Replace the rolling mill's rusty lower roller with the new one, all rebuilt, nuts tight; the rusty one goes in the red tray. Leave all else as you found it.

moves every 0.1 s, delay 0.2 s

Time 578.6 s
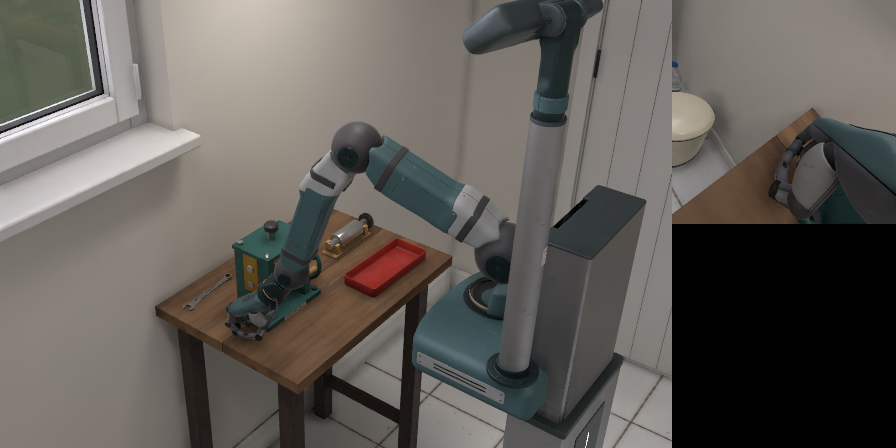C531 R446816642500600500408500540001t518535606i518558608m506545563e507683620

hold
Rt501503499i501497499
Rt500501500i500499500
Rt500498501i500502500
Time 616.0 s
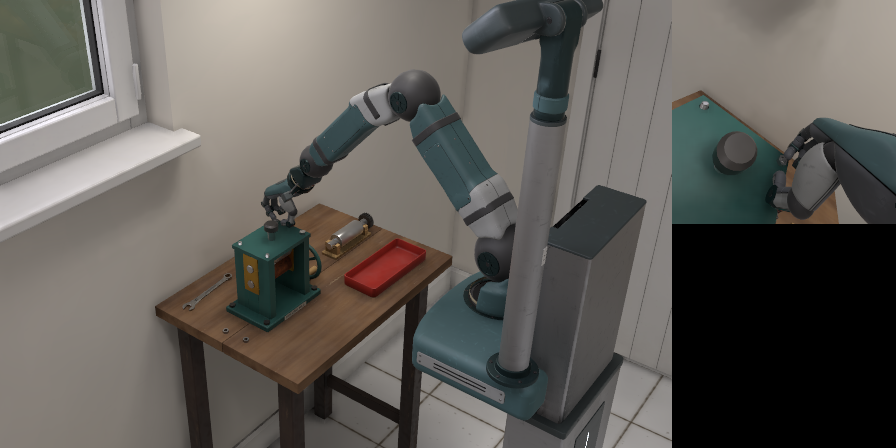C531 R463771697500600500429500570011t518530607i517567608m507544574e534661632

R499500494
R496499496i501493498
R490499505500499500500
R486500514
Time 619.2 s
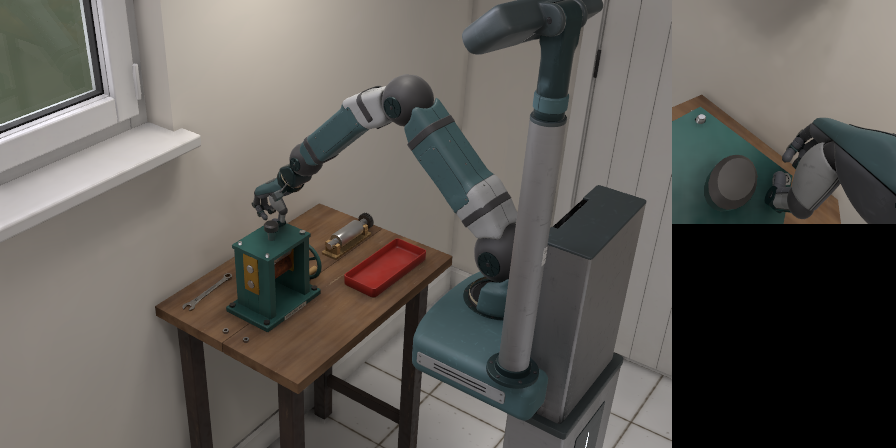C531 R457771698500600500427500569010t518528606i518562607m507544574e531663633

R505502506500501500500t496502500
R505502507500501500500t494502500
R503502508500501500500t493502500
R502503509
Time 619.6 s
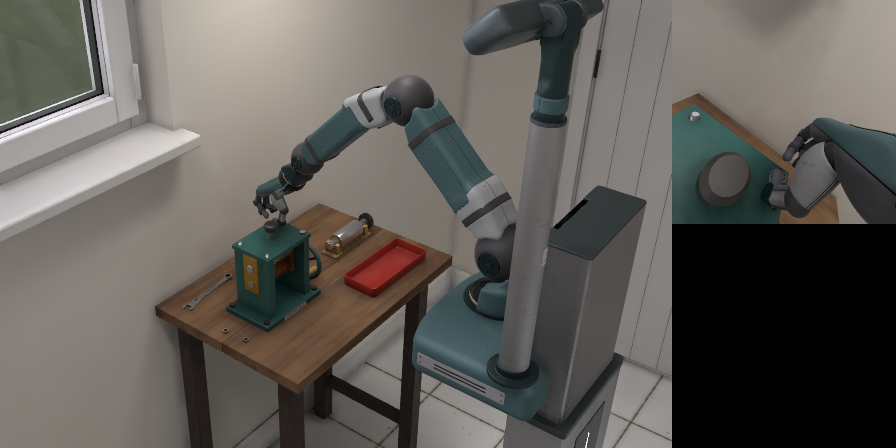C531 R459771699500600500428500570011t523528606i518564607m507544574e532664634

R503502510500501500500t490504499
R505502509t489506498
R508501499500501500500t489507496
R513500484500500500500t497503498
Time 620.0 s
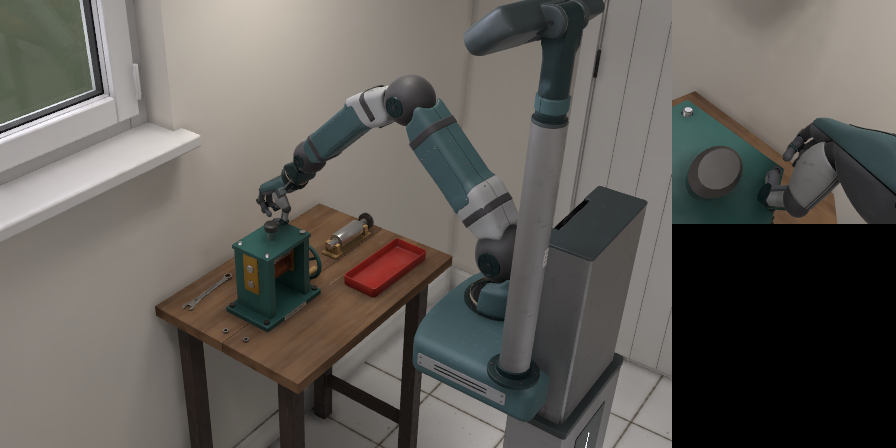C531 R461770701500600500429500571014t522525609i518564607m507544574e532664635

R509499482t502499500
R502501490500499500500t505498501
R496503496
R494502495500499499500
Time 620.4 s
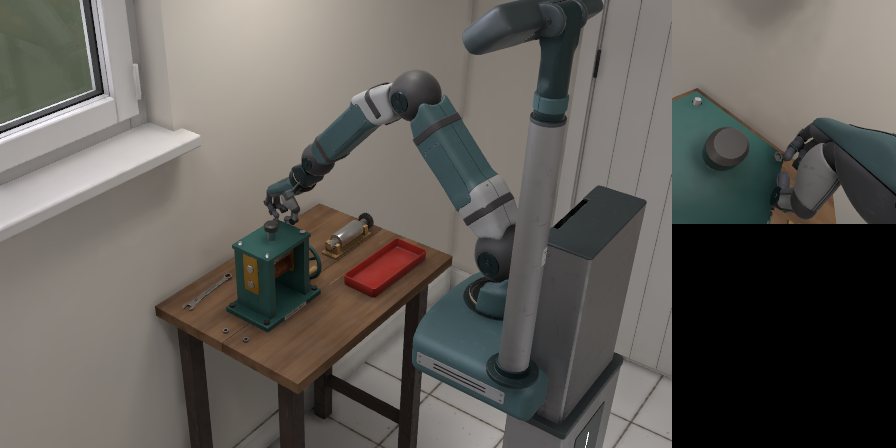C531 R465770698500600501430499571008t514531606i518564607m507544574e535661633

R494502494500498499500i500499501
R496502494
R499501494
R500501493500499500500i501496499
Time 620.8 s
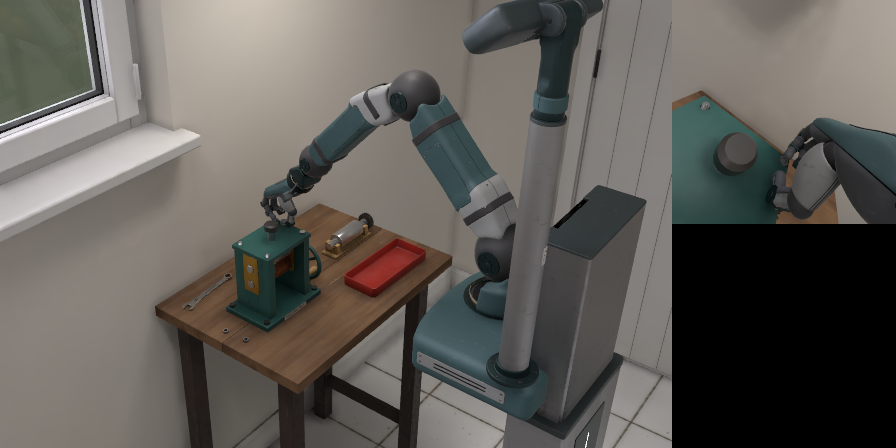C531 R463771697500600500429500570011t518530606i517567608m507544574e534661632

R499500494
R497499496i501495498
R490499506
R485499515i500497498
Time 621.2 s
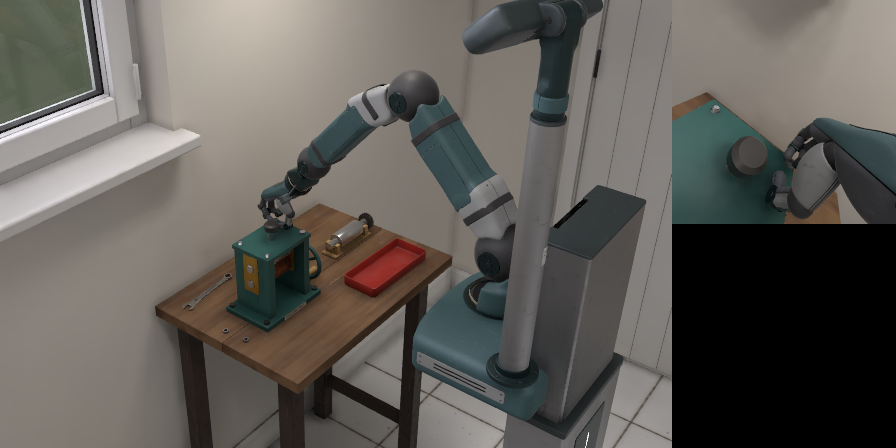C531 R462771694500600500428500569011t518529606i518566609m507544574e533660631

R490501515i499500500
R498502510i500502501
R504501505500501500500i500502501
R505501504t497501499
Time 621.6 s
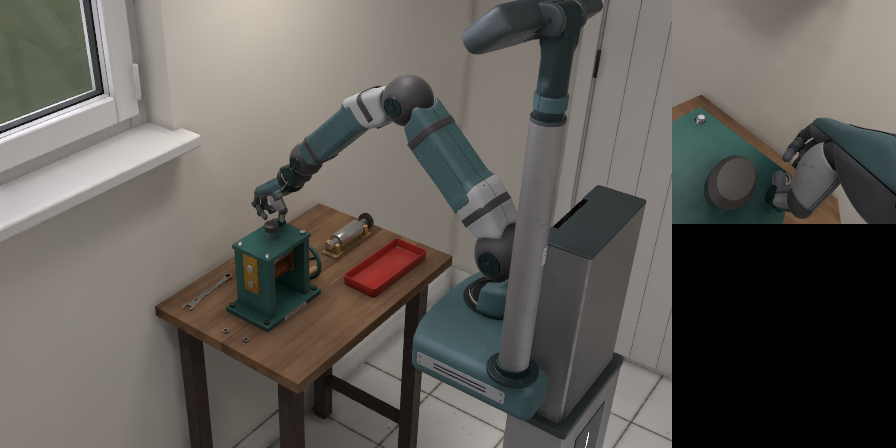C531 R457771698500600500428500569010t519528607i518563607m507544574e531664633

R505501505500501500500t495501499
R504501507t494502499
R502501508500501500500t493503499
R499501509t493504498
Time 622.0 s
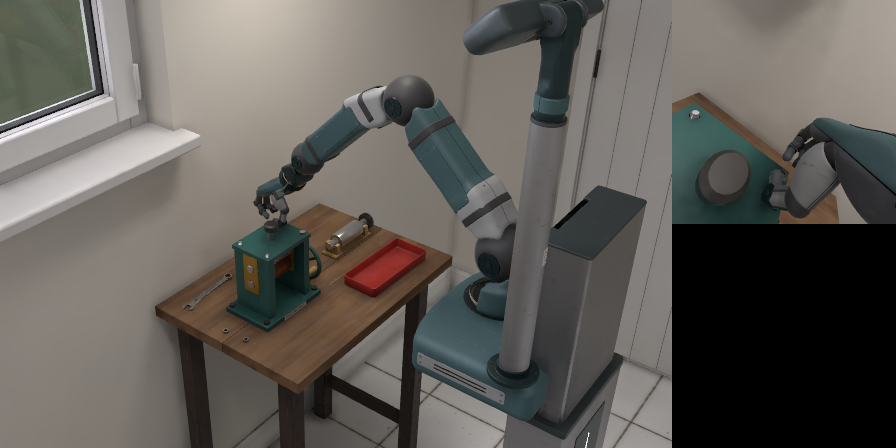C531 R459771699501600500428500570012t522527607i518564608m507544574e532664634

R499499507500501501500
R502498503t499503498
R507498496500501500500t501503499
R509499492t502500500
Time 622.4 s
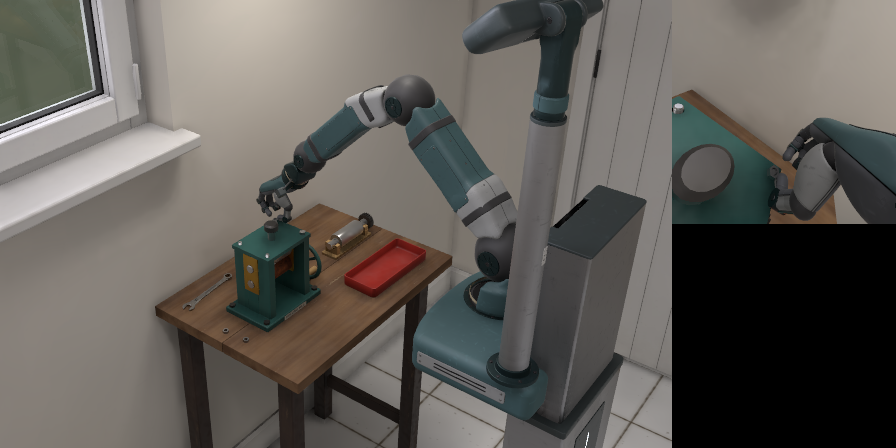C531 R460771703500600500429500571010t514529606i518564608m507544574e532664635

R503501490500499500500t503499501
R495501490500498500500t503498501
R495501493
R498500498
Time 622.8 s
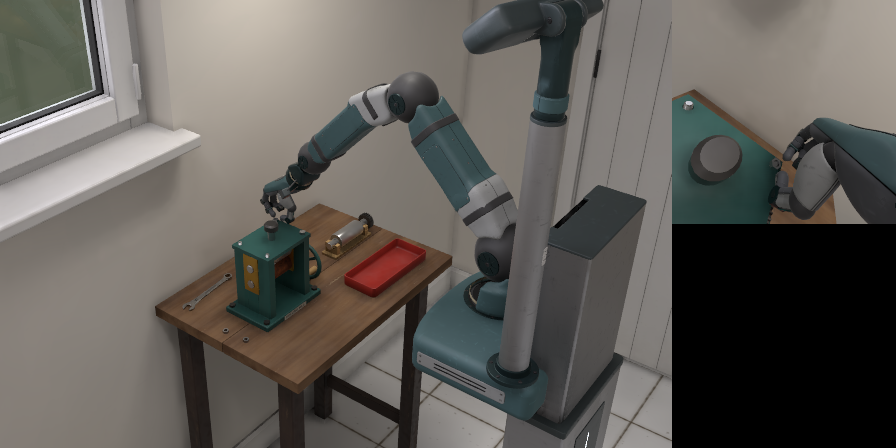C531 R462771700500600500429500571009t516531606i518564608m507544574e533662634

hold
R500500501
hold
hold
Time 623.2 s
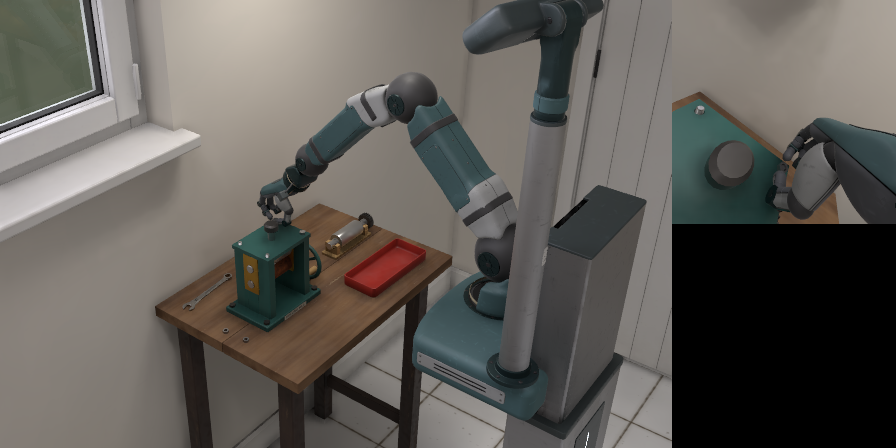C531 R461771698500600500429500570010t518529606i518564608m507544574e533662633

R506500505500501500500
R511499508500502500500
R511499502
R507499494
R503501491
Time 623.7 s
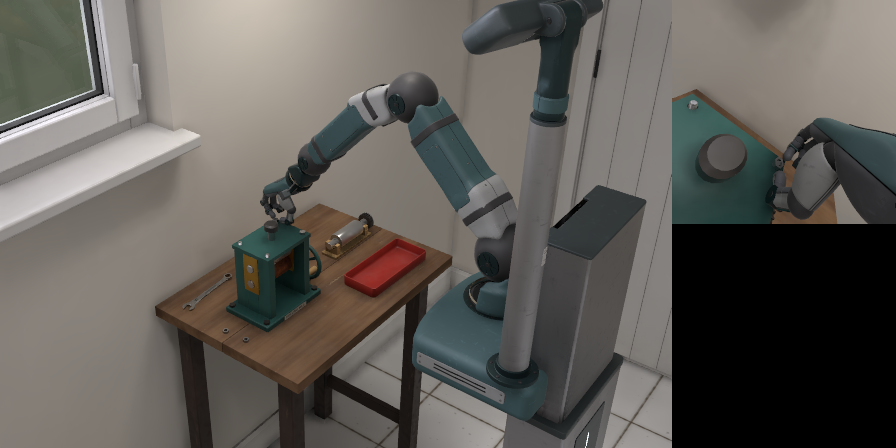C531 R463771700500600500430500571010t518529606i518564608m507544574e534662634

R499502493500499500500
R496502496
R495501496500499500500
R495501495500498499500
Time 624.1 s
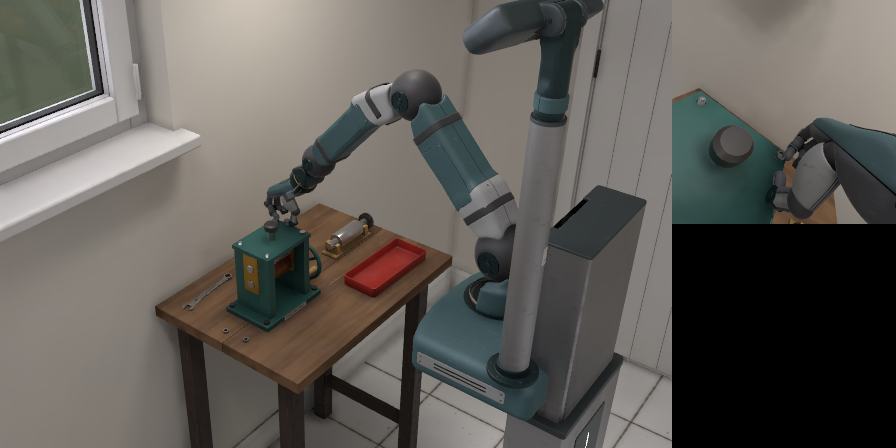C531 R465771698500600500430500571010t518529606i518565608m507544574e535660632

R495501493i500498499
R497501493i500497499
R499501493500499500500i500496498
R499500493i501495498
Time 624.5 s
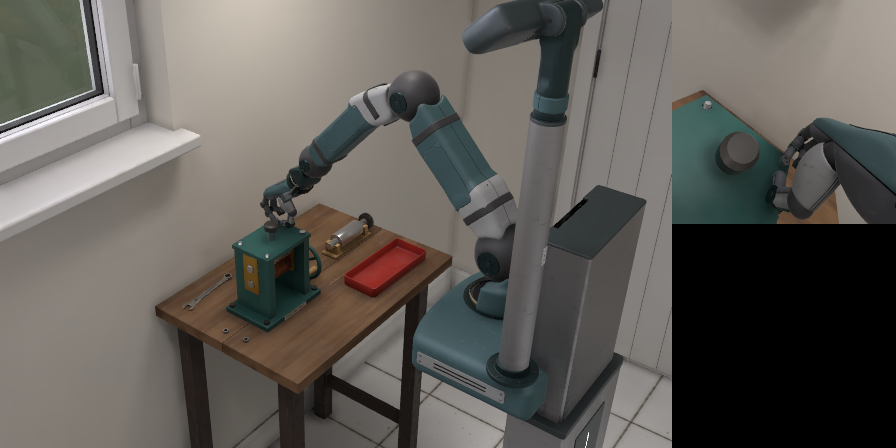C531 R463771696500600500428500570011t518529606i517568609m507544574e534661632

R497499496500499500500i501494498
R491499506
R485499515i501496499
R490501515i500499500
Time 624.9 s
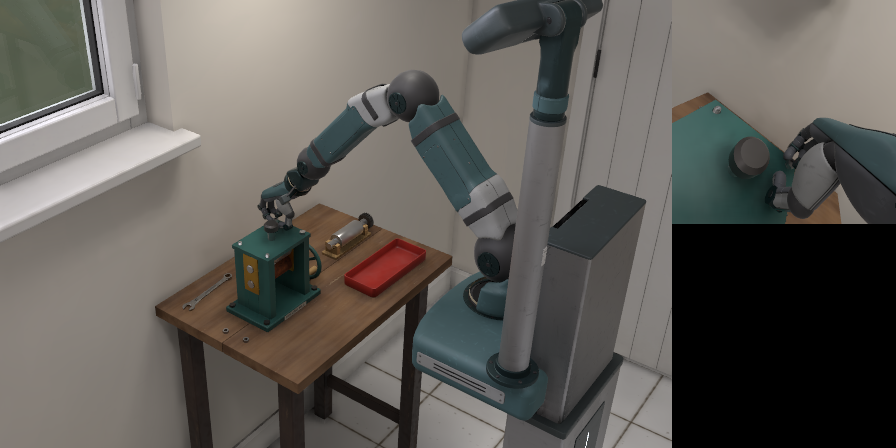C531 R462771694500600500427500569011t518529606i518565608m507544574e533660631

R498502509500501500500i500502501
R504501505
R505501505500501500500t497502500
R505501505500501500500t495502499
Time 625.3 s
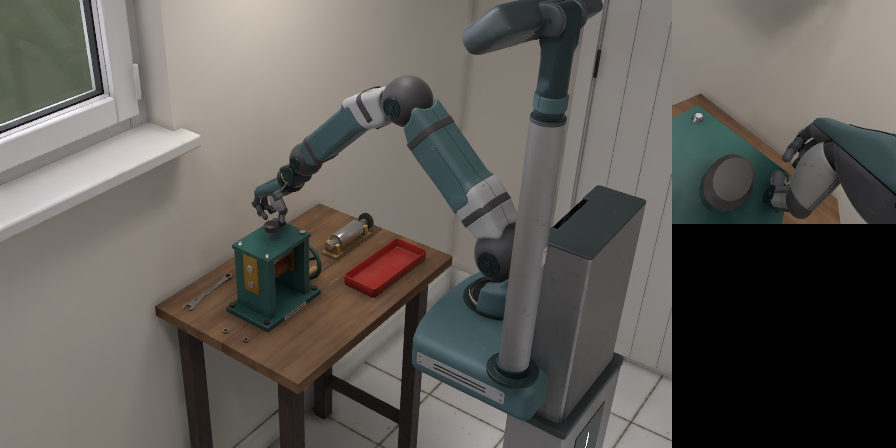C531 R458771699500600500428500569010t520528607i518562607m507544574e531664634

R503500506
R501501508500501500500t494503498
R499500508t495504498
R499499507500501500500
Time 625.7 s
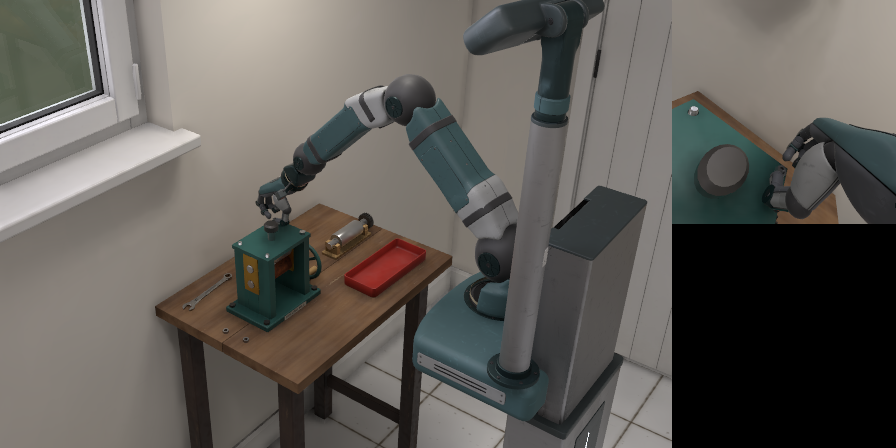C531 R460771700501600500429500570012t520527608i518564608m507544574e532664634

R503498503500501500500
R511498493t501502499
R516499484t502500500
R510501485t503499501
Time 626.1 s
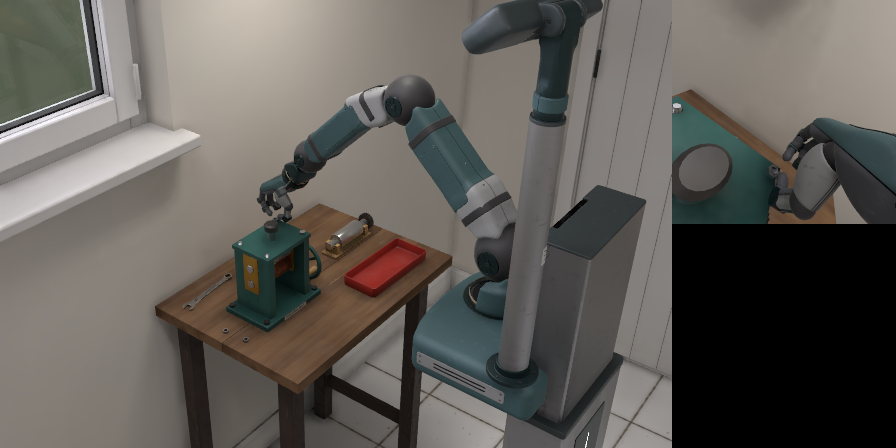C531 R461771703500600500430500571009t514530606i518564608m507544574e532664635

R501502491500499500500t502498501
R496502496
R495501496i500499500
R495501494500499500500
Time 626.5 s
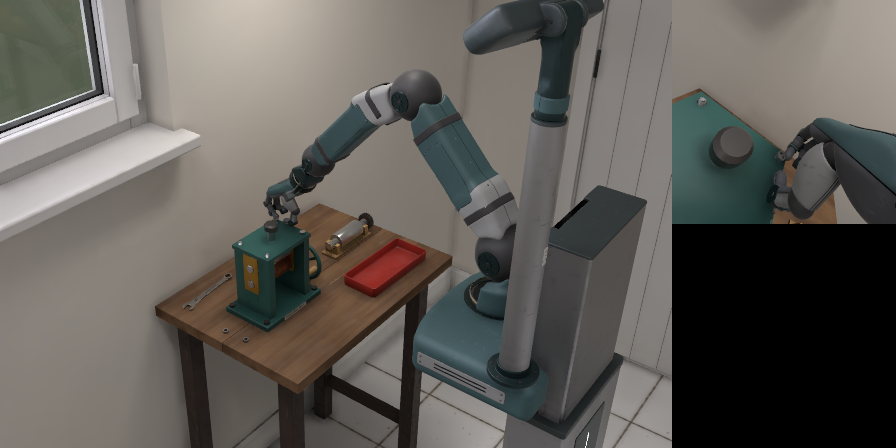C531 R465771698500600500429500571009t517530606i518565608m507544574e535660632

R496501494
R499501494500499499500i500496499
R500501493500499499500i500496498
R499500494500499499500
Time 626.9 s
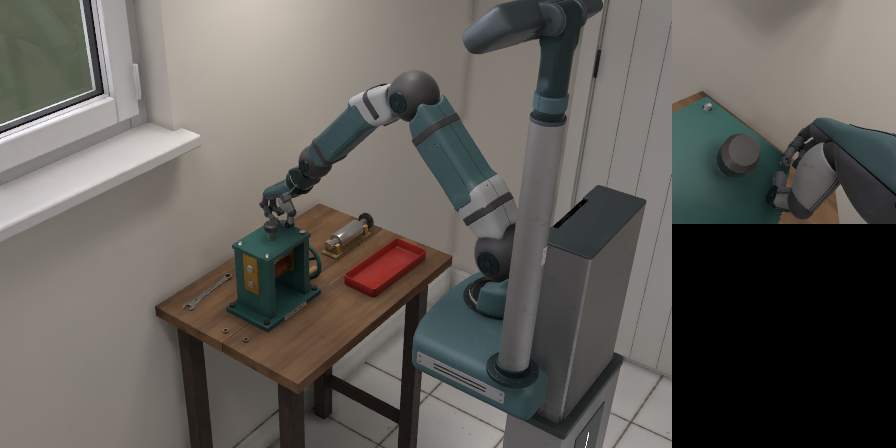C531 R463771696499600500429499570011t517529606i517567609m507544574e534661632

R497499496500499500500i501494498
R491499505
R486500515
R489501515i500500499
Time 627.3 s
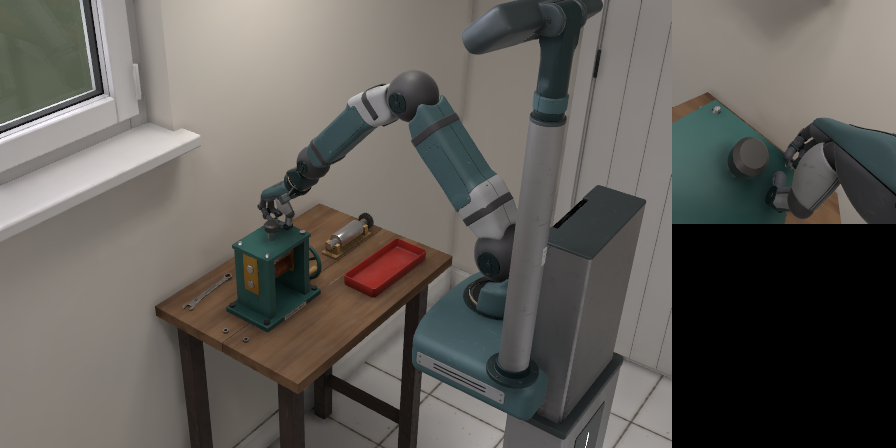C531 R462771694500600500427500569011t517529606i517565608m507544574e533660631

R498502510500501500500i499502501
R504501506i500502501
R505501505500501500500t498503499
R504501506500501500500t496503498i500501500
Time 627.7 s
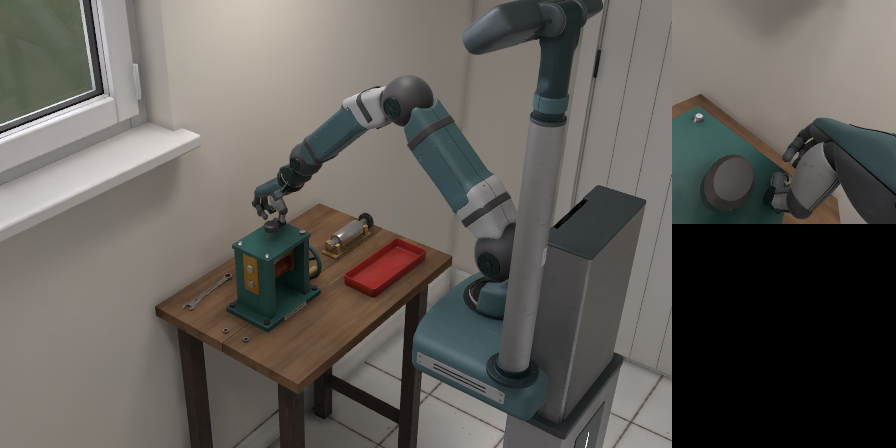C531 R458771699500600500428500569011t520527607i518563607m507544574e531664634

R503500507t495504498
R501501508500501500500t494504498
R499500508
R499499507500501500500t498505498
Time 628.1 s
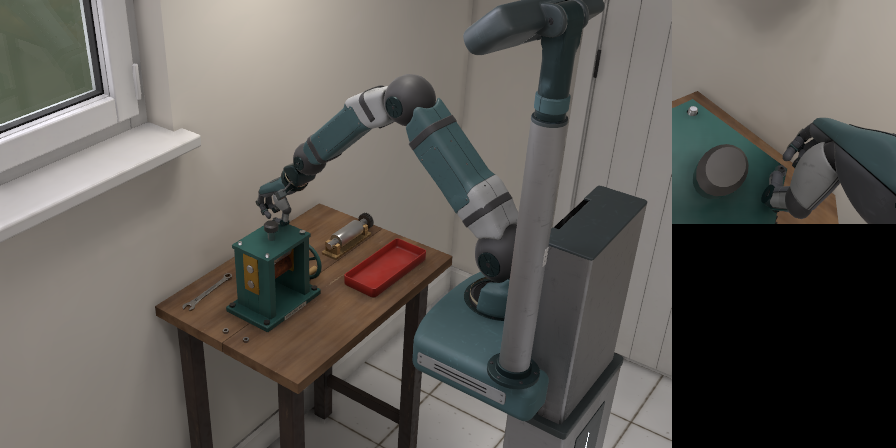C531 R460771700500600500429500570012t520527607i518565608m507544574e532664634

R503498503500501500500t500504498
R511498493t501503499
R516499484t502501500
R510501485t502498501
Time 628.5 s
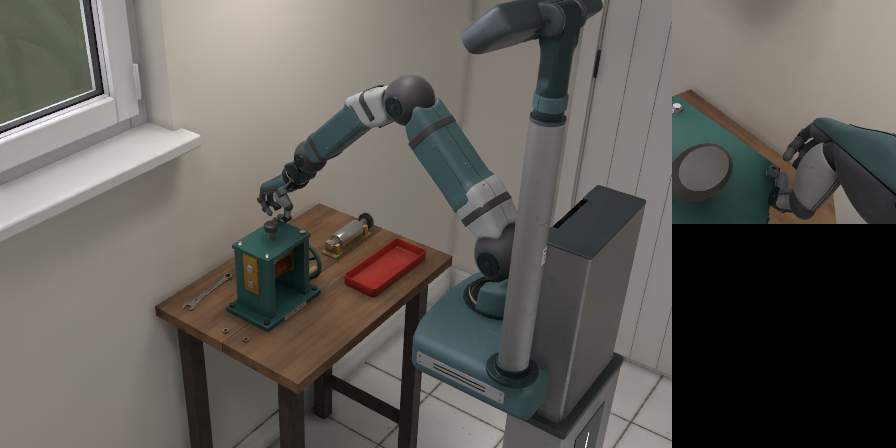C531 R461771703500600500430500571008t515531606i518565608m507544574e532664635

R501502491500499500500t502497501
R496502496
R495501496i500499500
R495501495500499499500i500498500
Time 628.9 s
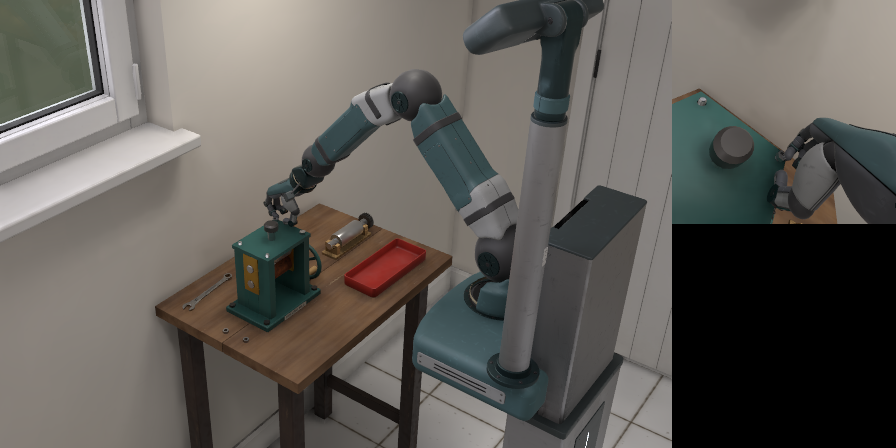C531 R465771698500600501429499571009t517531606i517566608m507544574e534660632

R496501494500498499500
R499501494
R500501493i501496499
R499500494500499500500i501495498
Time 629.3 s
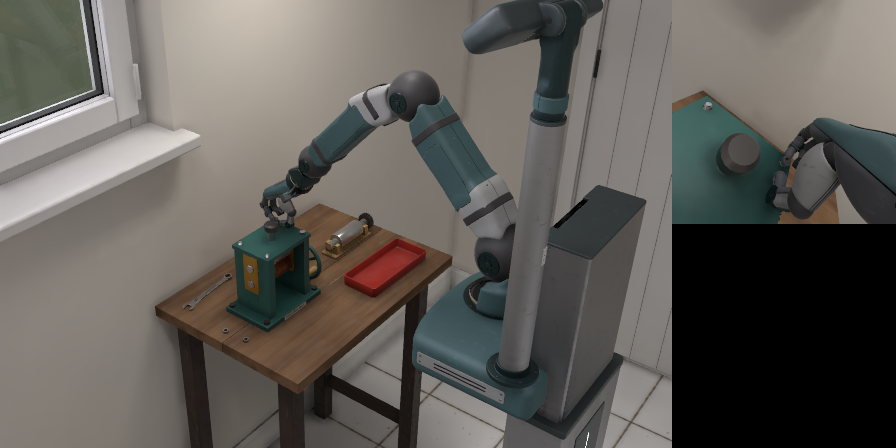C531 R463771696500600500428500570011t517529606i517567609m507544574e534661632

R497499495i501494498
R494499501i501494498
R492500508
R498501511500501500500i500499500
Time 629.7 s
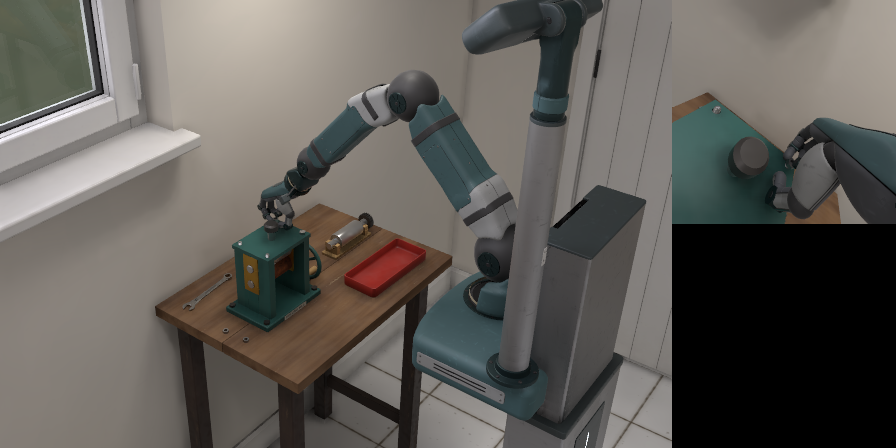C531 R462771694500600500427500569010t517529606i518565608m507544574e533660631

R505501510500502500500i499502501
R505500506i499503501
hold
hold
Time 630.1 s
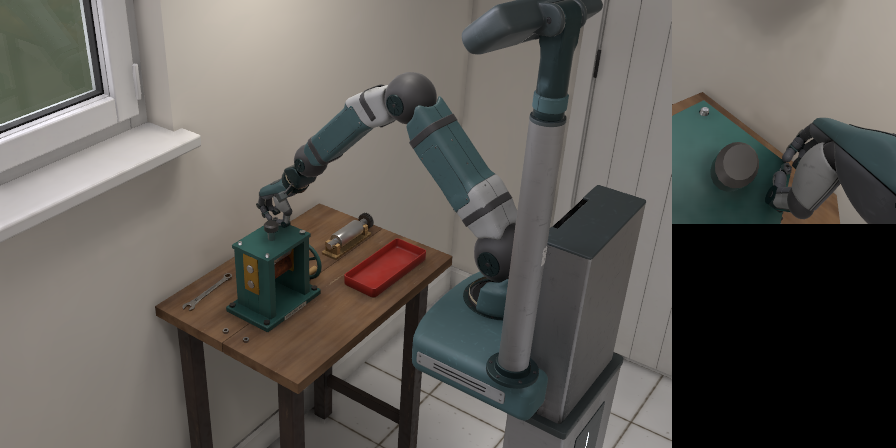C531 R461771698500600500428500570009t517529606i518562607m507544574e533662633

hold
R504498503500501500500
R507498506
R509499503500501500500
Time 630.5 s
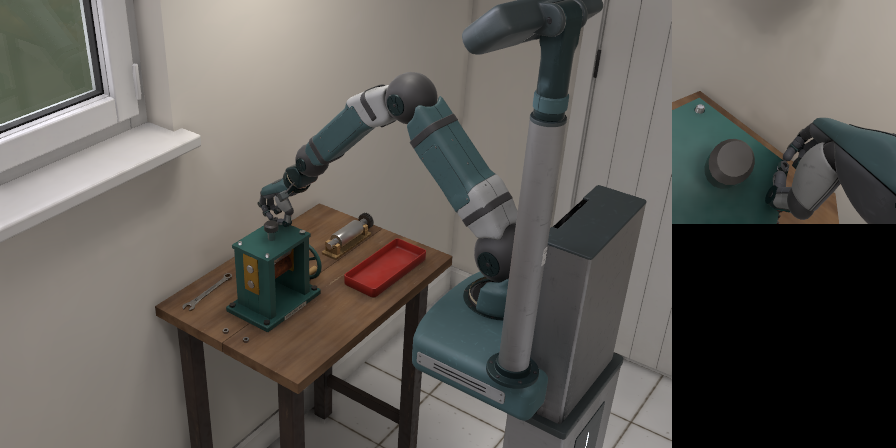C531 R461771698500600500429500570010t517529606i518564608m507544574e533662633

R508500497
R504500492
R500501490500499500500
R497501491500498500500
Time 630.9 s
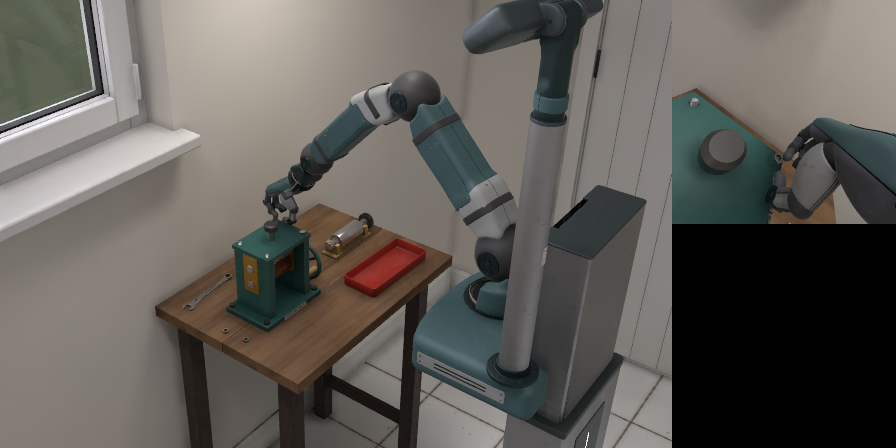C531 R464771699500600500430500571010t517529606i518564608m507544574e534661633

R495501491
R492500491500498499500i501496498
R491500493500498499500i501494498
R494500504i501493497
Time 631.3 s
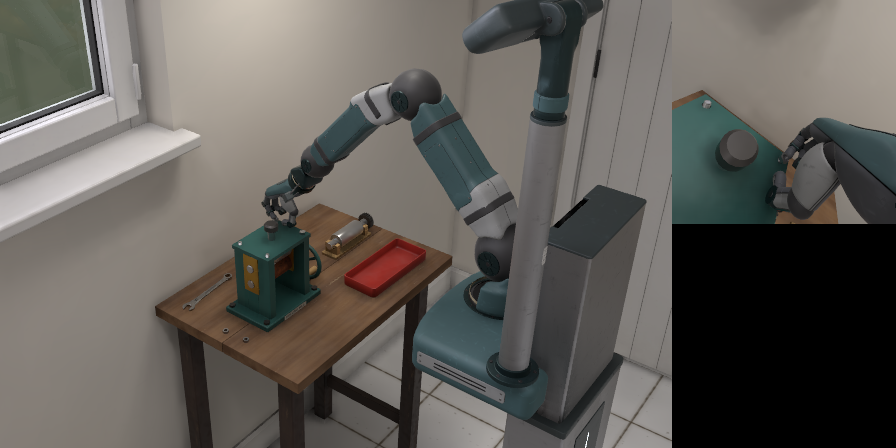C531 R464771696500600500429499570012t517529606i517569609m507544574e534660632

R498500514500502500500
R507500513500503500500i500498500
R514500505500502500500i500501501
R511499496i500502501
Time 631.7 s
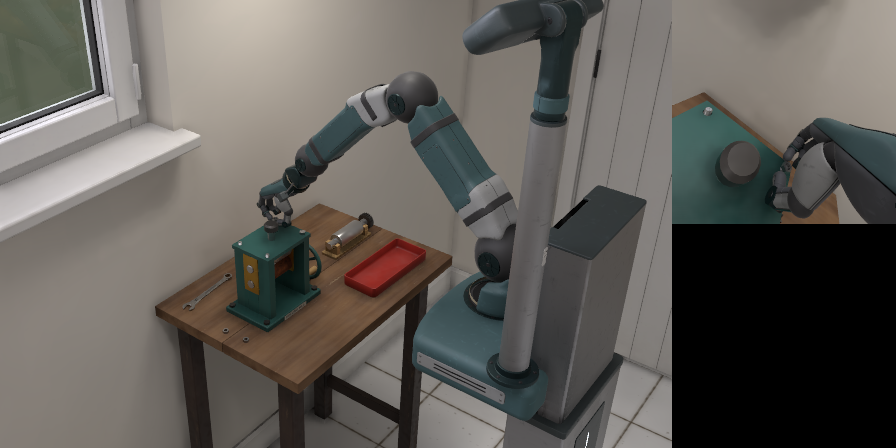C531 R461771697500600500428500570009t517529606i518563607m507544574e533662632

R503501491500499500500
R497502491
R495501491500498500500
R492500491i500496499
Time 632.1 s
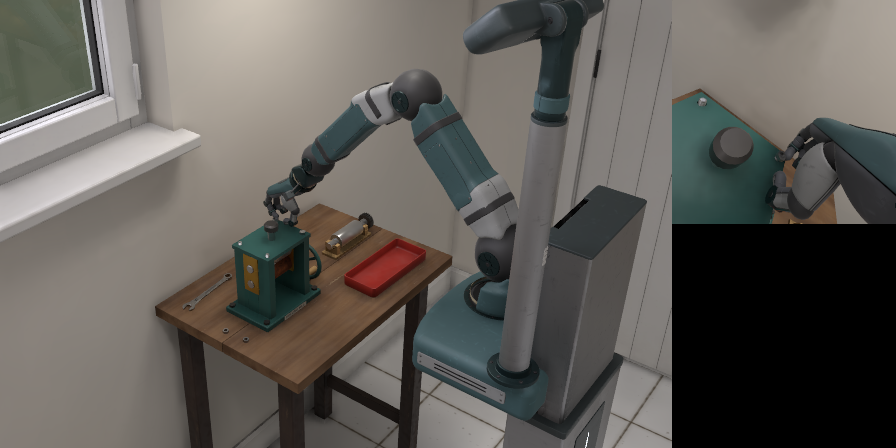C531 R465771697500600500429500571011t517529606i517567608m507544574e535660632

R490499492500498500500i501493498
R490499498i501493498
R492500505i501495498
R499501510500501500500i500499500
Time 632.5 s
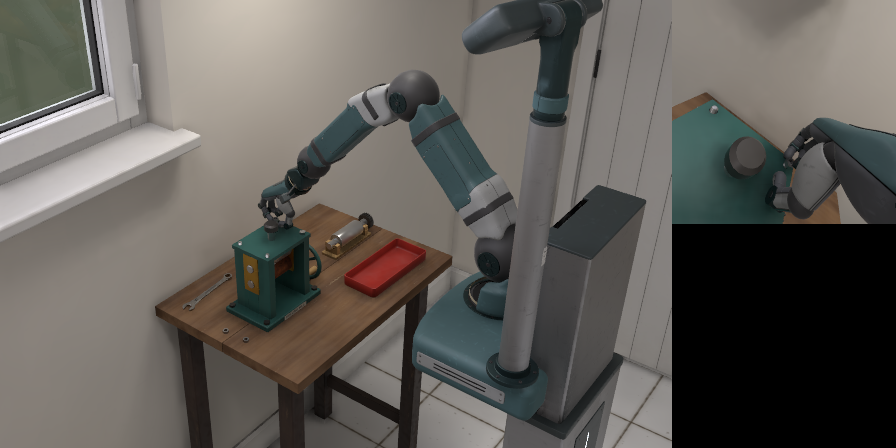C531 R461771694500600500428500569011t517529606i517567608m507544574e533660631

R506502511i500501500
R506500507500501500500i500502501
hold
hold
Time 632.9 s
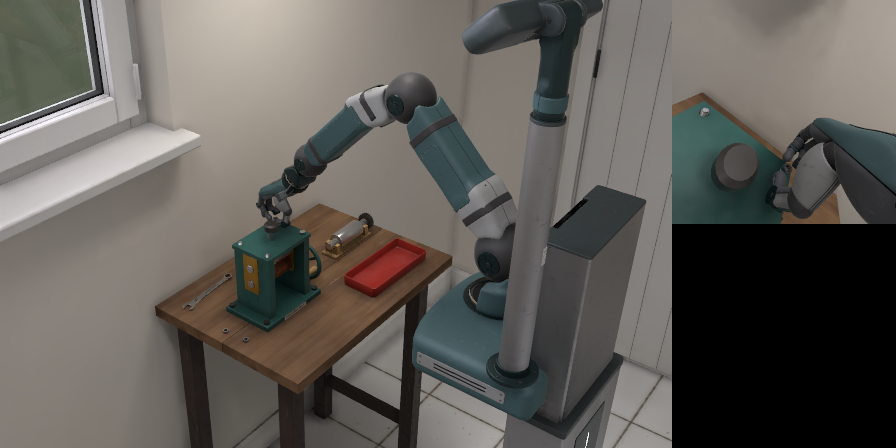C531 R461771698500600500428500570009t517529606i518563607m507544574e533662633

hold
R501500500499503502500
R500500500497507504500
R500500500495511505500
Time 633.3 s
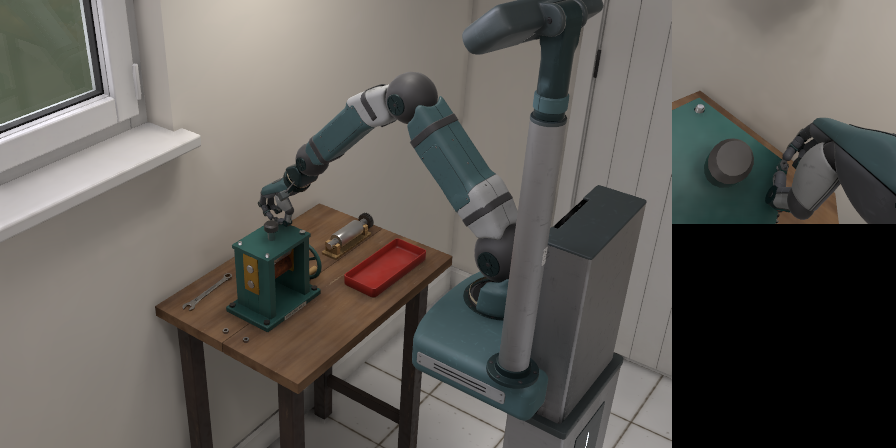C531 R461771698500600500429500570010t517529606i518564608m507544574e533662633

R500500501493513506500
R501500500493514507500
R501500500493514507500
R500500500493514508500
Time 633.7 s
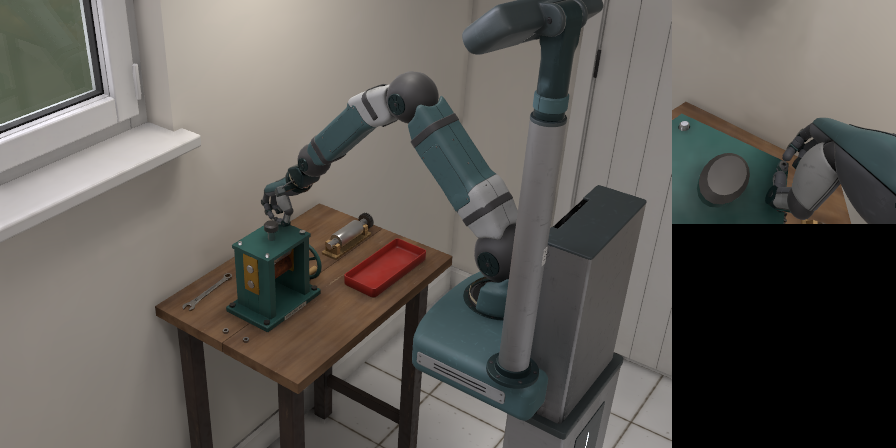C531 R461771698491599492442501581010t517529606i518564608m507544574e533662633

R500501500493515508500
R501501500492515508500
R501500500492514507500
R501500499493514507500
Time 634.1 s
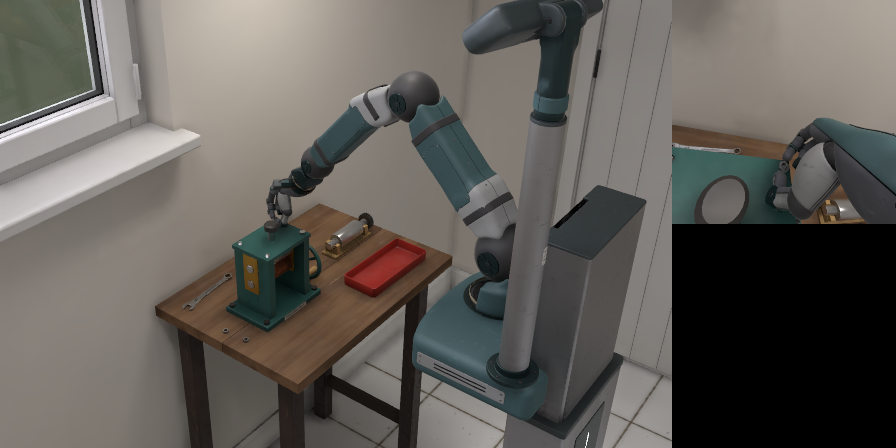C531 R461771698477596485461505592010t517529606i518564608m507544574e534662633

R501501499494513507500
R501501500495510505500
R500501500496507504500i499500500
R500501500498504502500
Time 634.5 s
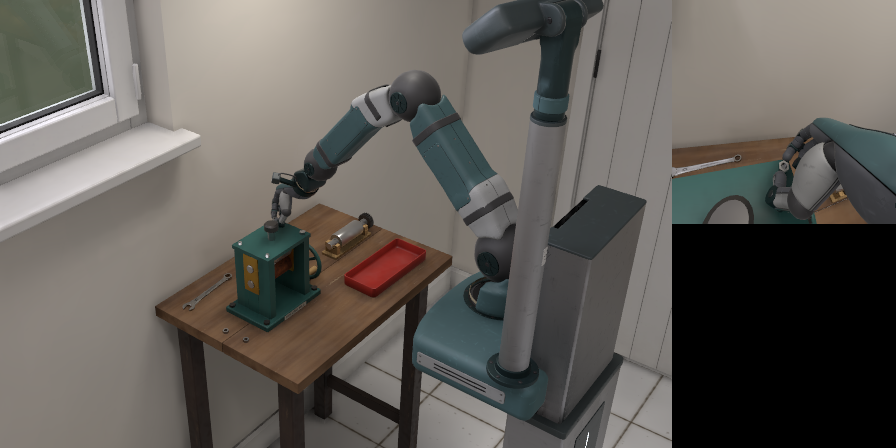C531 R460771697463591481479511597010t517529606i518564608m507544574e534661633

hold
hold
Rt500505500i500496500
hold
Ri500496500
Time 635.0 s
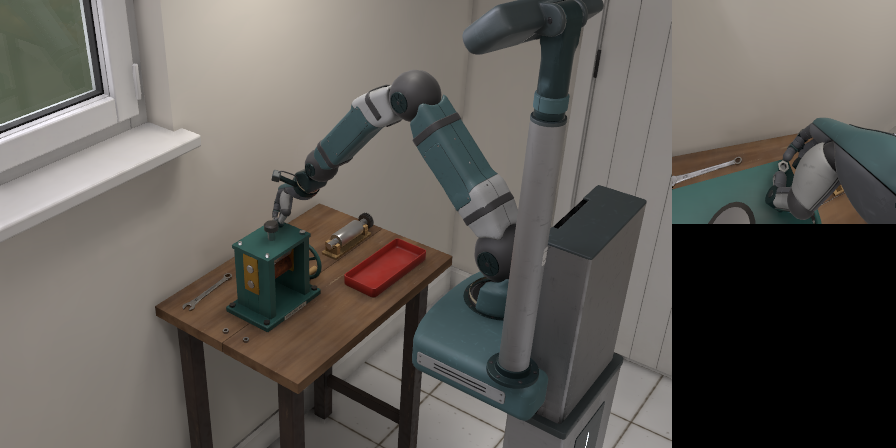C531 R460771697460590481483513598010t517529606i518564607m507544574e534661633

Rt500498500i500496501
Ri500496501
Ri500496501
Rt500501499i500500499
